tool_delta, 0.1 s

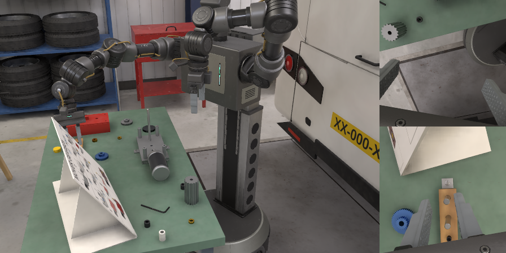R -455 682 1234, 14 94 -31, -91 0 -41, 30. L 25 486 1159, 0 100 0, 24 0 97, 110. Base. Camera 1633, 0 45 90, 100 1 0

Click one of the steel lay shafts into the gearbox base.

R493501516 L500500500 B500500500
